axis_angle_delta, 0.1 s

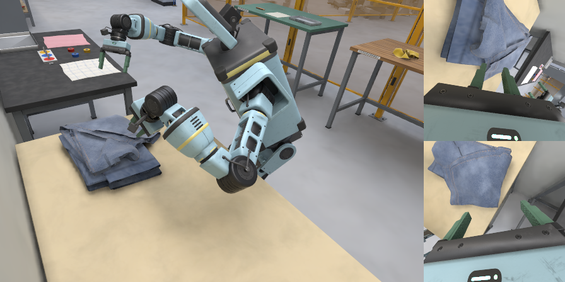R 622 -159 242, 24 51 -83, 91 -42 0, 110. L 515 291 204, 41 -50 -76, 49 -58 65, 35. Base. Camera 449 1120 750, -19 -79 -59, -98 19 6

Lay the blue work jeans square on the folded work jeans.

right position: -0.3 0.0 0.2; rotation: -0.07 -0.99 -0.15 0.3
left position: -0.3 0.0 0.2; rotation: 0.05 -0.98 0.18 0.3
base: -4.0 0.0 0.0
